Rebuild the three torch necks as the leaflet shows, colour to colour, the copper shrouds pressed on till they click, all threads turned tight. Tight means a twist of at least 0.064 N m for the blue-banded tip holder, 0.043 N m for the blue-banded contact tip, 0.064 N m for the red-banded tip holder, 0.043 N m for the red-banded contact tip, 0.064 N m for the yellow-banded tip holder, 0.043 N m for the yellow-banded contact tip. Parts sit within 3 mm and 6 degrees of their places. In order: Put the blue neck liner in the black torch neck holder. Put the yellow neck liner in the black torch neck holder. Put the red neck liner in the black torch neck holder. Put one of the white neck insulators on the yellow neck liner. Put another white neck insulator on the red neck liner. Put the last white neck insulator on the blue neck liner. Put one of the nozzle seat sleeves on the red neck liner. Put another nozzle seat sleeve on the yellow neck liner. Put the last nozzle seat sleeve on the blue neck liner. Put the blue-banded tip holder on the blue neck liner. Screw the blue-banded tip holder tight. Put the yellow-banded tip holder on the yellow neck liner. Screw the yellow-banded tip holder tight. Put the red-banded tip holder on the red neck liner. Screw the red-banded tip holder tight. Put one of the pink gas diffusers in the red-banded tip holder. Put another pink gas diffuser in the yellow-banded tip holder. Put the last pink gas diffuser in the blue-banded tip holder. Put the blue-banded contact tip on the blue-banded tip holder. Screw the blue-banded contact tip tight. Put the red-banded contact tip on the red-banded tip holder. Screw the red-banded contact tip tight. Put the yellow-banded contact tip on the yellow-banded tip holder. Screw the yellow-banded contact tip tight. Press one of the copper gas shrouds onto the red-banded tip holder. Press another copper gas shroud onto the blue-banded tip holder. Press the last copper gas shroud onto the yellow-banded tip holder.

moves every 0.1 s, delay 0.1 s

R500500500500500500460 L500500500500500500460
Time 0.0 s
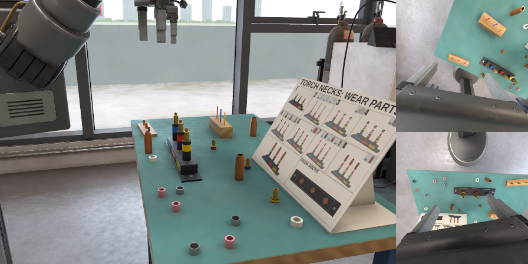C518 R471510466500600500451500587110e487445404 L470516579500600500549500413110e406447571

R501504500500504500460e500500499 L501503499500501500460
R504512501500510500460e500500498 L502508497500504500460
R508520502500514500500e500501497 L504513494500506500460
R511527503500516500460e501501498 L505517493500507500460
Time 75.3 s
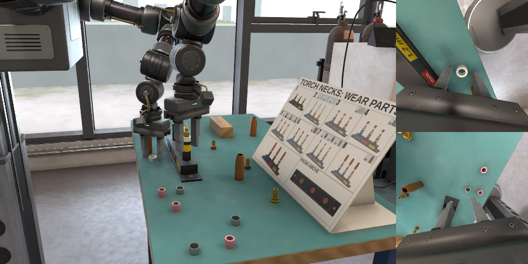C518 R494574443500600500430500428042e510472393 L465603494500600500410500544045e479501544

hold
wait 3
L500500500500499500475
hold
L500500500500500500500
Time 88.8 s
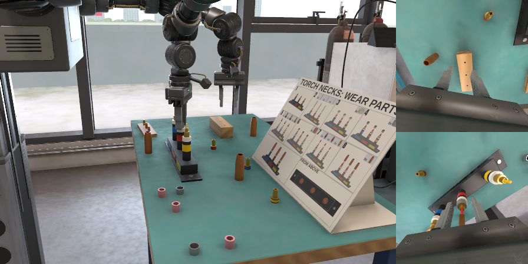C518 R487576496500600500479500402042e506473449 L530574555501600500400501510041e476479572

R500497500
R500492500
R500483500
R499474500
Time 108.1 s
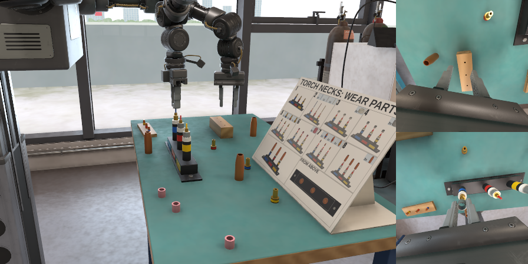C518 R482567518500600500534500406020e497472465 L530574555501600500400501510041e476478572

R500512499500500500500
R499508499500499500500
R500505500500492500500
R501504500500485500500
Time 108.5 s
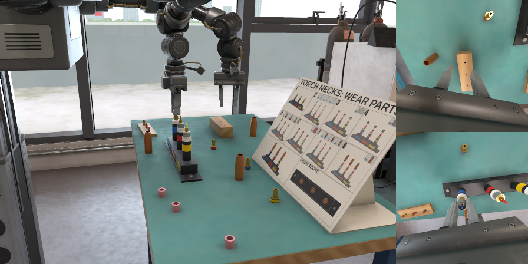C518 R482572518500600500535500406020e497475466 L530574555501600500400501510041e476478572

R500502500500481500500
R499501500500480500500
R499501500500479500500
R500501499500479500500
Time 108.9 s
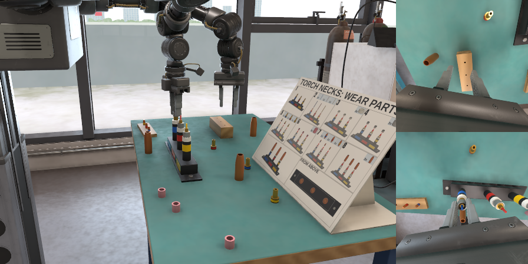C518 R482573518500600500558500418020e496473467 L530574555501600500400501510041e476478572

R500500499500480500500
R500500500500481500500
R500500500500488500500
R500500500500495500500
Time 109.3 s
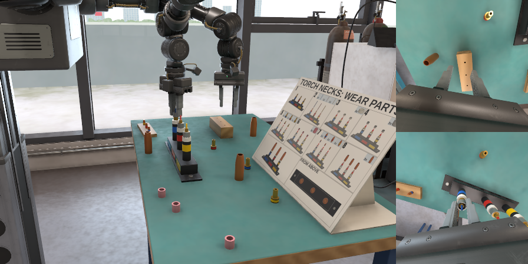C518 R482573518500600500577500437020e496472467 L530574555501600500400501510041e476478572

hold
hold
R500504500
R500508500
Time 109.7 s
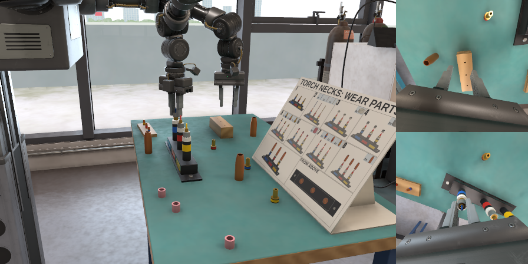C518 R482573518500600500579500438020e496472467 L530574555501600500400501510041e476478572

R500509500
R500506500
R500503500
hold
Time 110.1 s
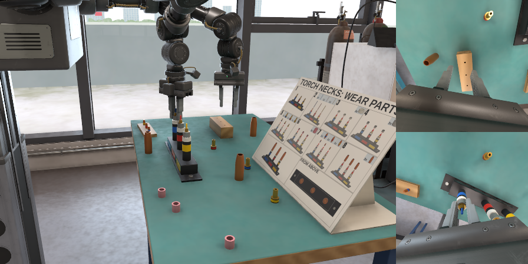C518 R482576518500600500579500438020e495474468 L530574555501600500400501510041e476478572

hold
R500501500500500500522
hold
hold
hold
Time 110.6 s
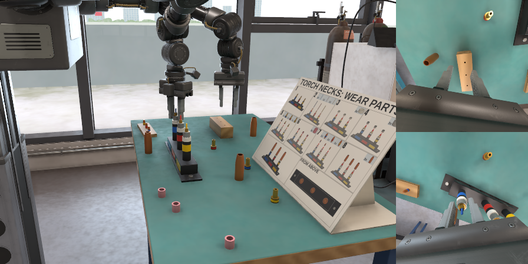C518 R482576518500600500579500438042e495474468 L530574555501600500400501510041e476478572

R500496500500503500500
R500491500500508500500
R500483500500513500500
R499474499500515500500e501482496
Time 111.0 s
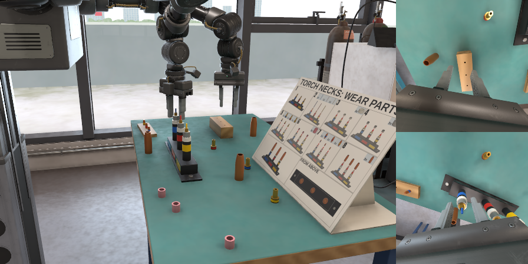C518 R482574518500600500574500433042e496473467 L530574555501600500400501510041e476478572

R502470498500515500500
R507473495500515500500
R517482488500515500500
R529490480500515500500
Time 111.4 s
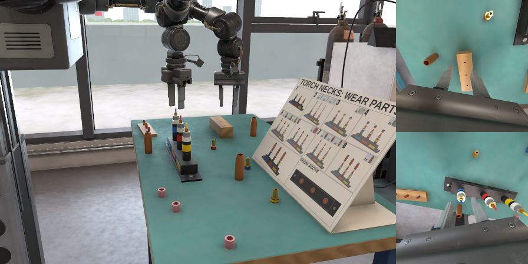C518 R484564517500600500559500419042e498466463 L529574555501600500400501510041e476478572

R541497471500516500500
R547503467500516500500
R548509466500515500500
R548514466500515500500
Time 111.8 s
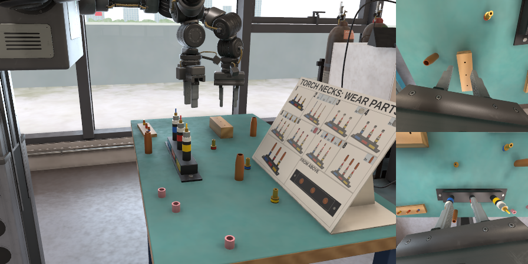C518 R500563506500600500540500408042e505467449 L530574555501600500400501510041e476478572

R546518467500515500500
R547522468500515500500
R545526469500515500500
R544529470500515500500
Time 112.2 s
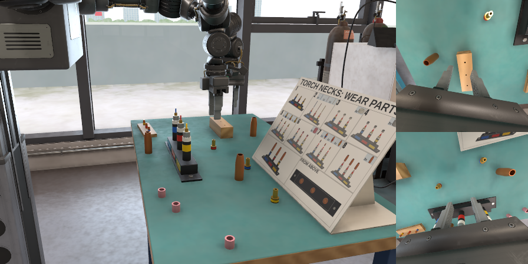C518 R518571494499600500521500402042e509474439 L530574555501600500400501510041e476478572

R541531471500515500500
R538532474500515499500
R531531479500515499500
R523528484500515499500
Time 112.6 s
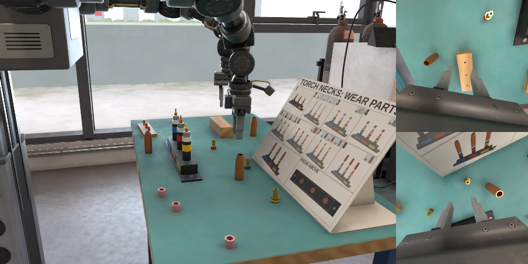C518 R534583483499600500500500400042e510484435 L530574555501600500400501510041e476478572

R514523491500512499500
R506517496500507499500
R501510500
hold
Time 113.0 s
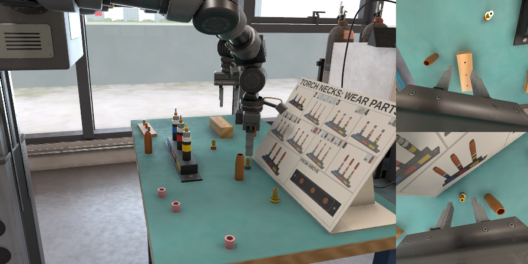C518 R539591479500600500486500401042e509490435 L530574555501600500400501510041e476478572

R500501500
hold
hold
hold
R499505500
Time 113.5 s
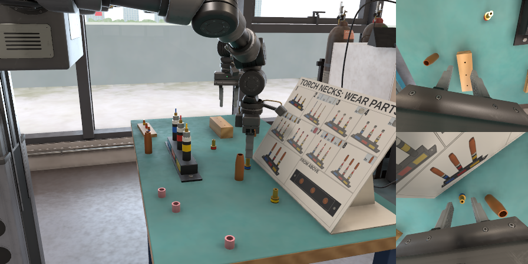C518 R539592479500600500486500401042e509491435 L530574555501600500400501510041e476478572

R499511500
R499518500
R500520500
R500519500
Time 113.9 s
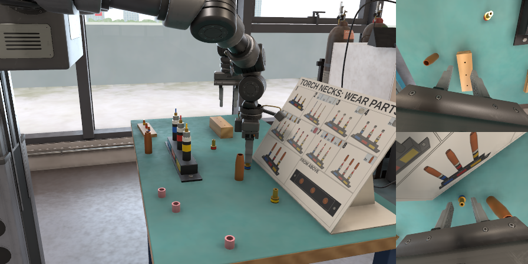C518 R539598479500600500486500401042e508495437 L530574555501600500400501510041e476478572

R499515500
R500510500
R500506500
R500503500
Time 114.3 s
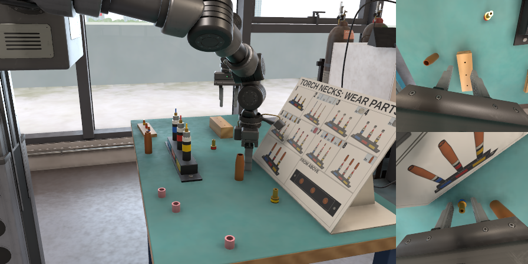C518 R539603479500600500486500401042e507499439 L530574555501600500400501510041e476478572

hold
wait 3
R500499500500500500471
hold
hold
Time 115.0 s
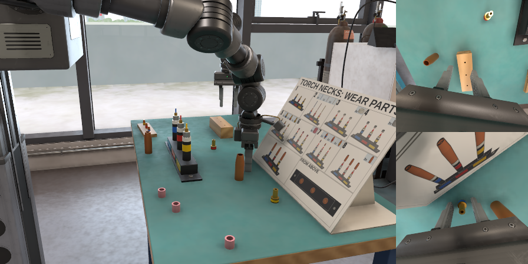C518 R539603479500600500486500401034e507499439 L530574555501600500400501510041e476478572

hold
hold
hold
R499497500
R499492500500498500500e503490499
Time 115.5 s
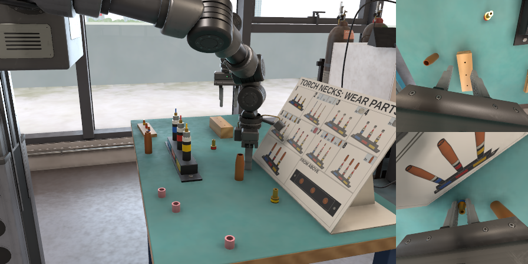C518 R539603479500600500486500401018e507499439 L530574555501600500400501510041e476478572

R496484502500494500500
R490475506500489500500
R482468512500485500500
R474463518500483501500
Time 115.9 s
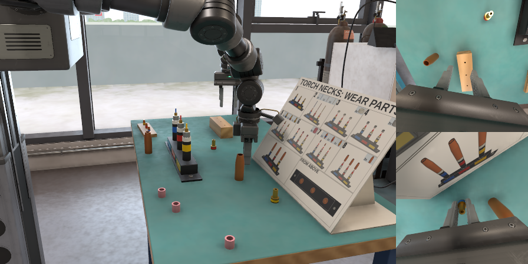C518 R536596481500600500496500400018e509490437 L530574555500600500400501510041e476478572

R468461522499483501500
R466461524499483500500
R465463524500483500500
R464464525500483501500
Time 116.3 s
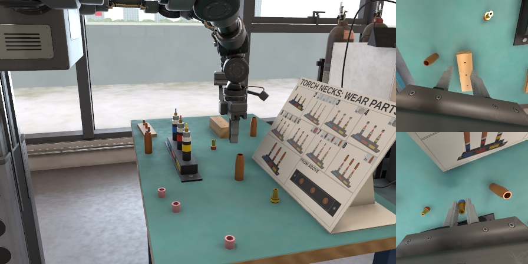C518 R524581489501600500520500402018e509478439 L530574555501600500400501510041e476478572

R463466525500483501500
R461469526500483501500
R460471527500483500500e489475524
R458474529499483500500e486477529
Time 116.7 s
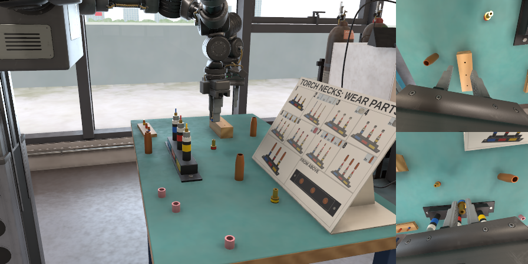C518 R510568499500600500542500409018e506468446 L530574555501600500400501510041e476478572

R457478530500483500500e485480529
R456484530500483501500
R459489528500483501500
R463495526500483500500
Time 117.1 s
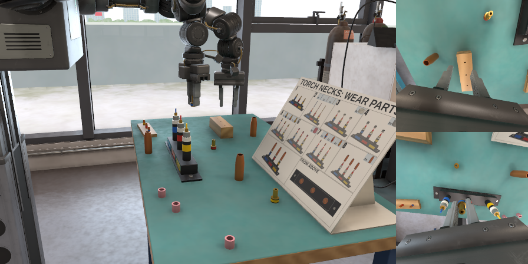C518 R493560511500600500562500421018e500462458 L530574555501600500400501510041e476478572

R471502520500484500500
R480510514500485500500
R489513507500489500500
R496513503
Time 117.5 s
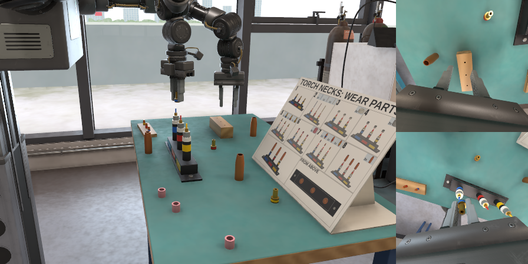C518 R482561518500600499577499436018e495463466 L530574555501600500400501510041e476478572

R499509500501487501500
R500504499500468500500
R500500499500452500500
R500499500500446500500e496491503
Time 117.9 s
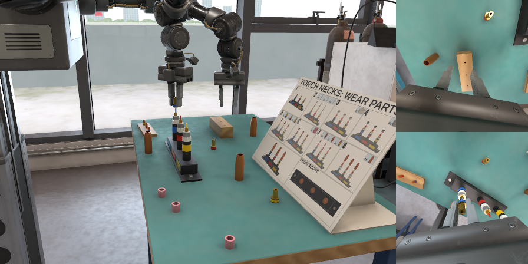C518 R482565518500600500592500462018e494462467 L530574555501600500400501510041e476478572

R499500501500445500500
R500500500500445500500e499499501
R500499500500444500500e501501499
R501500499500444500500e503504497
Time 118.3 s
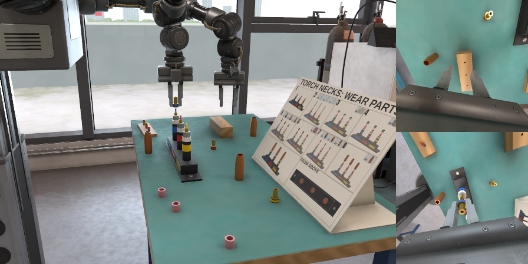C518 R481565518500600500594500535018e494461467 L530574555501600500400501510041e476478572

R500500500500444500500e500500500
R500500500500445500500e501501499
R500499500500444500500
R500499500499444500500
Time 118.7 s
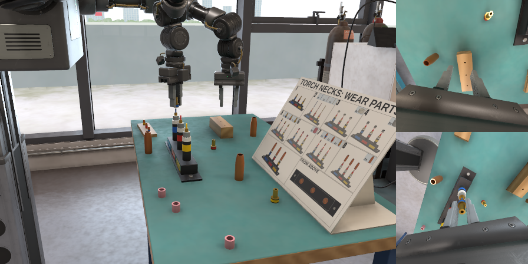C518 R482565518500600500544500590018e494461467 L530574555501600500400501510041e476478572

R500499500499455500500
R499500500500476500500
hold
hold
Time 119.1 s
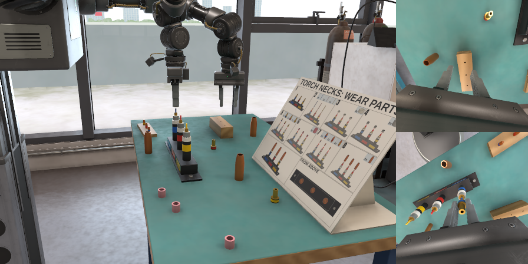C518 R482564518500600500495500600018e492458469 L530574555501600500400501510041e476478572

hold
hold
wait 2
R499506499
R499513499
